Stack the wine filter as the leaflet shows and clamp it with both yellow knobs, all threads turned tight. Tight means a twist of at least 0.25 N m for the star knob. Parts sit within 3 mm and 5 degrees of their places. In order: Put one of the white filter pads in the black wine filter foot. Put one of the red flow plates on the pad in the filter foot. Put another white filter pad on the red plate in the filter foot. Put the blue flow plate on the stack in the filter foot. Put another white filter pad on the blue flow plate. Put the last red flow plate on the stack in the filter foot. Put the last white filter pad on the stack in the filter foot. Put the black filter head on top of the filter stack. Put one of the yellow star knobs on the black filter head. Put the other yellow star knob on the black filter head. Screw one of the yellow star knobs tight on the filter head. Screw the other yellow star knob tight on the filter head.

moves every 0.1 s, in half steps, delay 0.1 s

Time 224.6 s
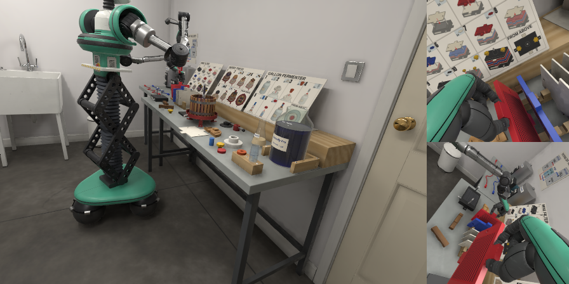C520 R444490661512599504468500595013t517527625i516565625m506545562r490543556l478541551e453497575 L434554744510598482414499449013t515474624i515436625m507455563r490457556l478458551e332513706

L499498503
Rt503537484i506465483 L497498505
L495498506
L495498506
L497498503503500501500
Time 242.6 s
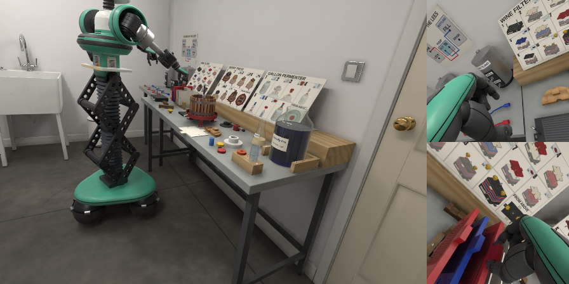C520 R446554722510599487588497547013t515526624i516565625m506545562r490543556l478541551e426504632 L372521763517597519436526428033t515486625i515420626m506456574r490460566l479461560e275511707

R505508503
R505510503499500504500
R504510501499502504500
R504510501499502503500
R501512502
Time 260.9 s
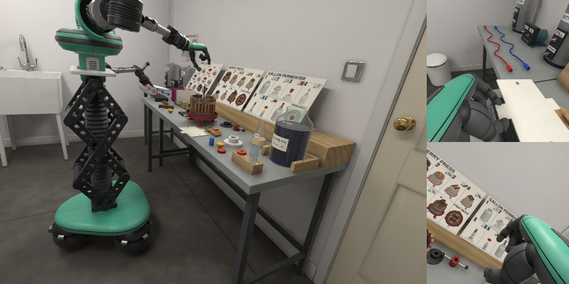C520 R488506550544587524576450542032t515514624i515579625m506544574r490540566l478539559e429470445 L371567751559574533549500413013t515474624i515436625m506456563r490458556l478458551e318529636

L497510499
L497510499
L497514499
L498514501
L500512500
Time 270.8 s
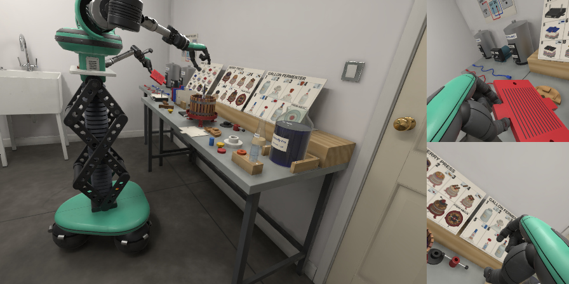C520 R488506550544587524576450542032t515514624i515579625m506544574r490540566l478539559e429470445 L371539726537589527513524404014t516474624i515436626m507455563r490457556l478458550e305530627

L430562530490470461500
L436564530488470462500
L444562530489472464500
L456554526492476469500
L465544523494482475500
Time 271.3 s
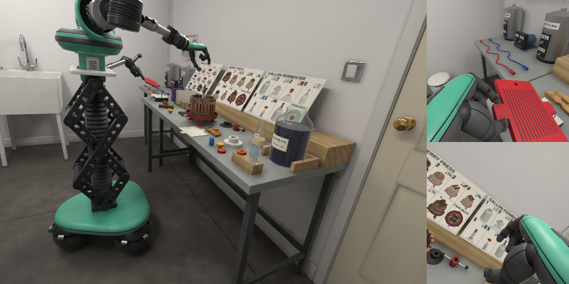C520 R488506550544587524576450542032t515514624i515579625m506544574r490540566l478539559e429470445 L356554734556577530540507409014t513474624i515436626m507455563r490457556l478458550e309534618

L476530518497486482500t506463485
L485520511498490488500
L493510504
L498502501499498498500
hold
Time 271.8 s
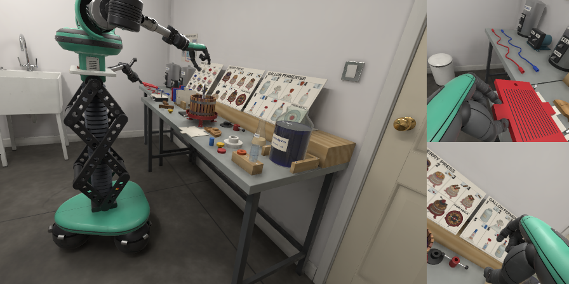C520 R488506550544587524576450542032t515514624i515579625m506544574r490540566l478539559e429470445 L352560737562571534549499413014t513474624i515436626m507455563r490457556l478458550e311535618

hold
L512496511501498496500
L524498524502496493500
L538500536504496492500
L548506540504496492500
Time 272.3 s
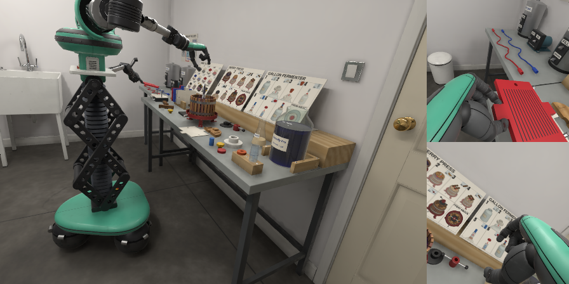C520 R488506550544587524576450542032t515514624i515579625m506544574r490540566l478539559e429470445 L356560741563569535550498414014t513474624i515436626m507455563r490457556l478458550e316535622

L554506538t507463484e540494536
L552510532499498498500
L546510526
L539512519
L528510515
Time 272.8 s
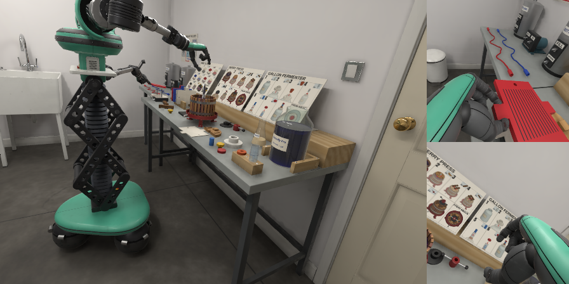C520 R488506550544587524576450542032t515514624i515579625m506544574r490540566l478539559e429470445 L369563750565567537552497414014t515474624i515436626m507455563r490457556l478458550e327533630

L516506510
L506502505
hold
hold
hold
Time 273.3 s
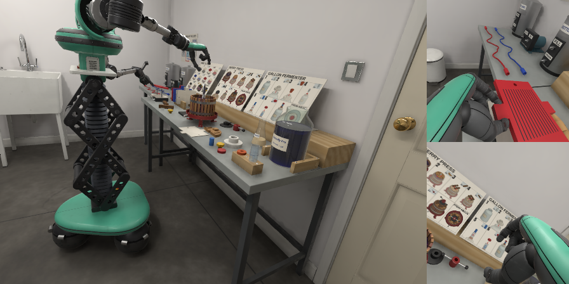C520 R488506550544587524576450542032t515514624i515579625m506544574r490540566l478539559e429470445 L372564752565567537552497414014t515474624i515436626m507455563r490457556l478458550e329533631

hold
L499502498502502499500
L499506498504504499500
L497508499
L498508501504502499500
L500508500
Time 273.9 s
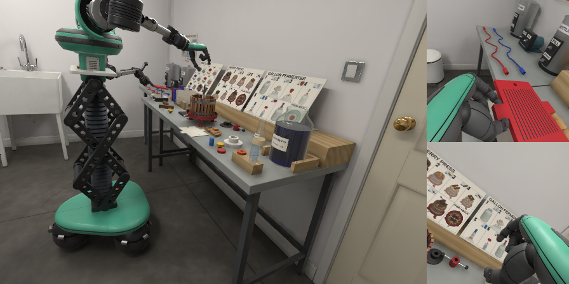C520 R488506550544587524576450542032t515514624i515579625m506544574r490540566l478539559e429470445 L372566751566566537550499413014t515474624i515436626m507455563r490457556l478458550e328533631

L499510498
L497512499500500500500
L497514499
L497512499
L499508498
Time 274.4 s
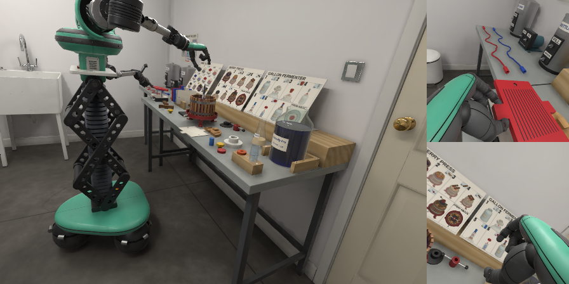C520 R488506550544587524576450542032t515514624i515579625m506544574r490540566l478539559e429470445 L372570751566566537549500413014t515474624i515436626m507455563r490457556l478458550e328533631

L499504498
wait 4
L497498499
hold
hold
L497508499501500497500
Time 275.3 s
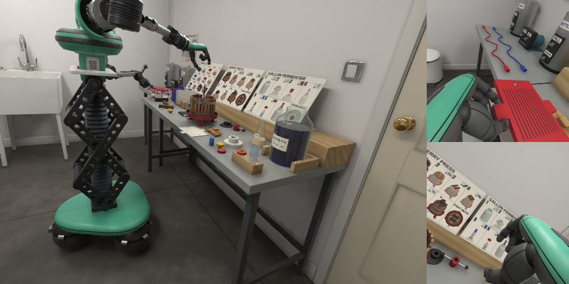C520 R488506550544587524576450542032t515514624i515579625m506544574r490540566l478539559e429470445 L372571751566566537549500413014t515474624i515436626m507455563r490457556l478458550e328533631

L497518499503500495500
L497530499505500490500
L499538498507500487500
L497542499507498487500
L497542499505498490500
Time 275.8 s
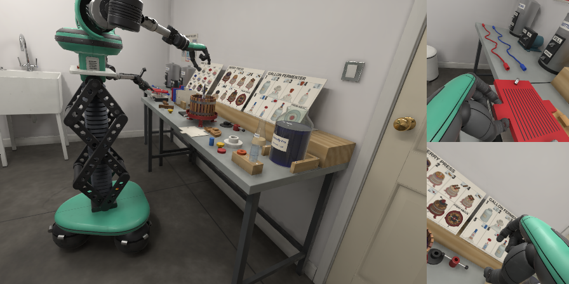C520 R488506550544587524576450542032t515514624i515579625m506544574r490540566l478539559e429470445 L372578751570559539549499413014t515474624i515436626m507455563r490457556l478458550e327533631

L499538498504500492500
L499532498503500495500
L498522501
L500512500501500497500
hold
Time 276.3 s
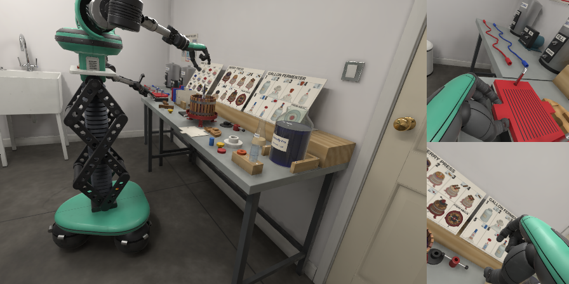C520 R488506550544587524576450542032t515514624i515579625m506544574r490540566l478539559e429470445 L371586751573555541550499413014t515474624i515436626m507455563r490457556l478458550e326531634

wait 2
L500500500500500500500t505472490i506528488
Lt502490498i502510497
Lt500501500i500499500
L499498498t500501500i500499500
L501486497501502502500t500501500i500499500
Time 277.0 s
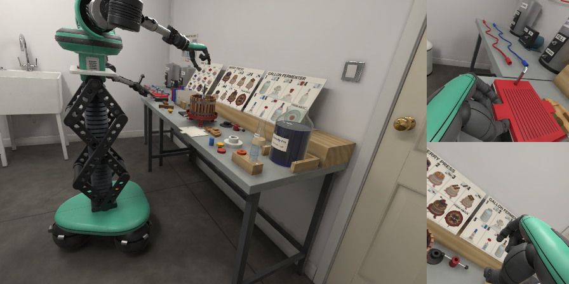C520 R488506550544587524576450542032t515514624i515579625m506544574r490540566l478539559e429470445 L371587751573555541549499413017t515476624i515434626m507455563r490457556l478458550e326531634

L507472496502504508500t500502500i500498500
L514454490504506513500t500504500i500494500m500501502r500501501l500501501
L522440483503510518500t500508500i500489500m500499504r500501502l501503503
L535422479506516525500t500509500i500489500m500502507r500502506l500502504e491510478
L548410473510520532500t500505500i500493499m500502508r500501504l501502506e491508484
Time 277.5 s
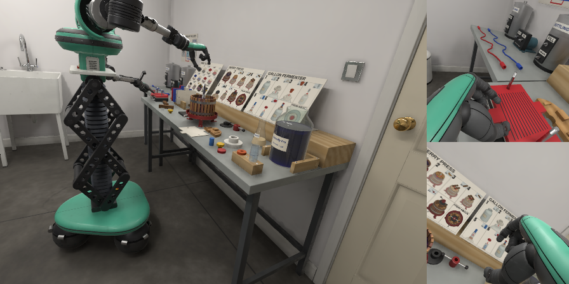C520 R488506550544587524576450542032t515514624i515579625m506544574r490540566l478539559e429470445 L376573747568563538542509410030t514484624i515424626m507455567r490459558l478460553e326534628

L564410463511522536500m499501506e497504490
L577416459510526541500m499500504r500502503l501500504e503500501
L589426456512528545500r500502503l500500502e510496514
L598436451512528546500m500500501r500501503l500500502e517492520
L604448449513528548500
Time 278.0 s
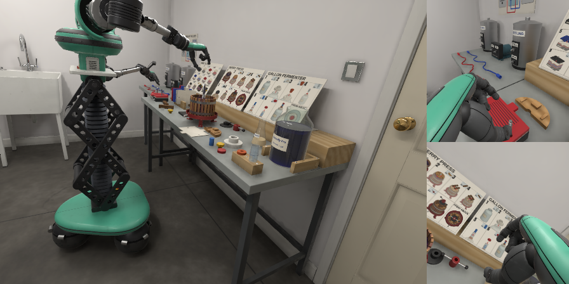C520 R488506550544587524576450542032t515514624i515579625m506544574r490540566l478539559e429470445 L394554737550580533516528405032t514486624i515421625m506457574r490461564l479461558e328534629

L604460451513530548500r500499501
L604470451513532550500r500499501
L604476449513532550500r500499501
L598484453513530550500r500500501
L595492454512530551500
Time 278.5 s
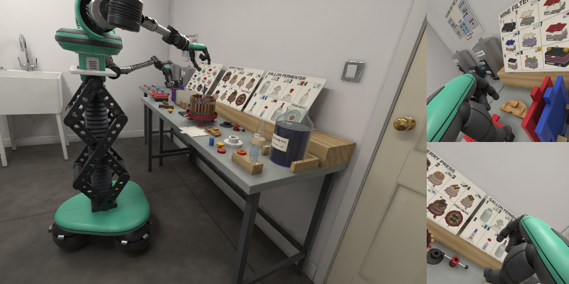C520 R488506550544587524576450542032t515514624i515579625m506544574r490540566l478539559e429470445 L420546724518592535474538412032t514486624i515421625m506457574r490460565l479461559e340529637

L590498458512532553500
L584502459514532552500
L576508462513532550500
L570512464513532550500
L561516468513530548500
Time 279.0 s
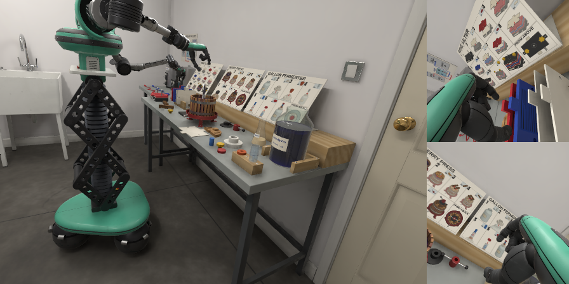C520 R488506550544587524576450542032t515514624i515579625m506544574r490540566l478539559e429470445 L442546713484587546434525430032t514486624i515421625m506457574r490460566l479461559e357521642

L552516473512528545500
L541516477510524539500
L530514482508520531500
L522510489505514522500
L513506494504510513500
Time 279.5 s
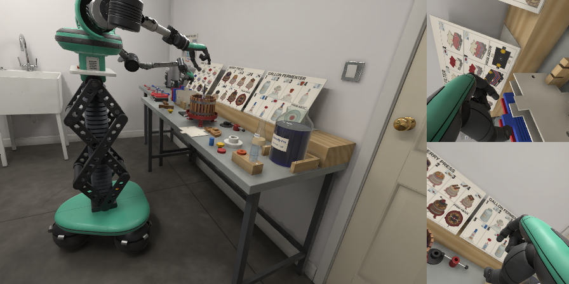C520 R488506550544587524576450542032t515514624i515579625m506544574r490540566l478539559e429470445 L453550708466572560414503448032t514486624i515421625m506457574r490460566l479461559e368515641

L505504496502506508500
hold
hold
L500510500t500497500i500503500
L503522501t500495500i500505500
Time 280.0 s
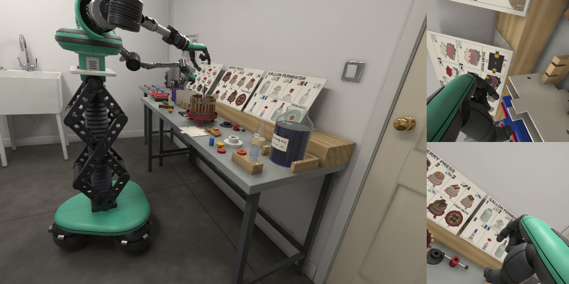C520 R488506550544587524576450542032t515514624i515579625m506544574r490540566l478539559e429470445 L454550707465570562413499451032t514486624i515421625m506457574r490460566l479461559e369514641

L503532501
L501534502t500495500i500504500
L501530502501500497500t500496500i500504500
L500520500t500496500i500504500
L500510500t500496500i500504500
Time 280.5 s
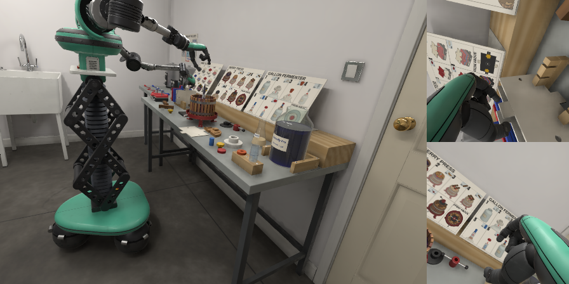C520 R488506550544587524576450542032t515514624i515579625m506544574r490540566l478539559e429470445 L454558708465570563413500451022t515479625i515427625m506457574r490460566l479461559e370515640

Lt500496500i500504500
Lt500495500i500504500
Lt500495500i500504500
Lt500495500i500504500
Lt501493498i501506498
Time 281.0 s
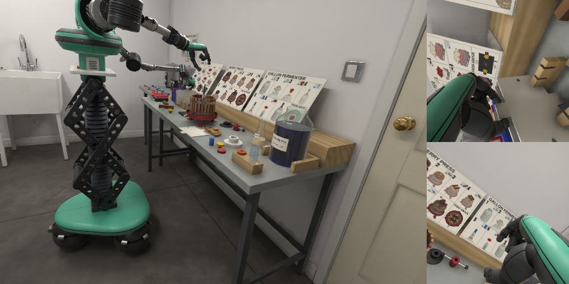C520 R488506550544587524576450542032t515514624i515579625m506544574r490540566l478539559e429470445 L454559708465570563413500451015t515474625i515431625m506457574r490460566l479461559e370515639

Lt502481494i503519494m500500497r500499498l500500498
Lt503470488i504529488r500500497l501500497
Lt504468487i505531487m500500497
Li506532487m500500497r500500497l501499497
Lm500500497r500500497
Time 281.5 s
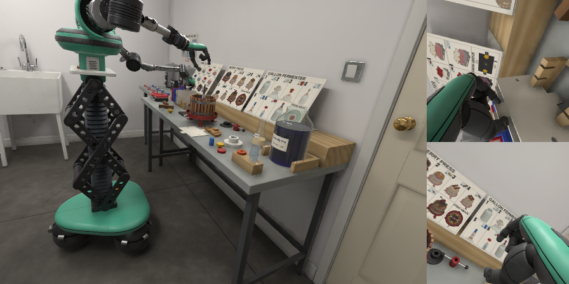C520 R488506550544587524576450542032t515514624i515579625m506544574r490540566l478539559e429470445 L454559708465570563413500451011t515471624i515433625m506457570r491460562l479461556e370515639

Lt503469487m500500497l500500498
Lm500500497r500500497l500500498
L500492500
L500480500m500500497r499499497l500499498
L497466499
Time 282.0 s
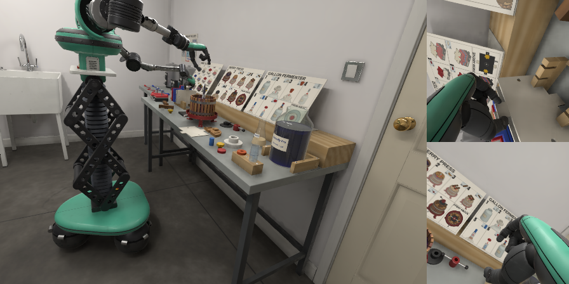C520 R488506550544587524576450542032t515514624i515579625m506544574r490540566l478539559e429470445 L454556708465570563413500451011t515471624i516433625m506456565r490459558l479460553e370515640

L496454499
L491436497t504469487m500499498r500499499l500499499
L483422493499498498500
L469414489498494492500
L455410489496490487500m500499500r500499499
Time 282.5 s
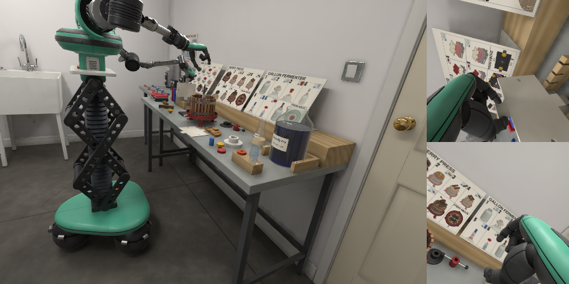C520 R488506550544587524576450542032t515514624i515579625m506544574r490540566l478539559e429470445 L451540706466571562414503450012t515471624i516433625m506455563r490459557l478459551e365516643

L440414487494484481500
L426422489492480475500e450516515
L414436493491474469500
L406450500487470466500
L399466506486470462500
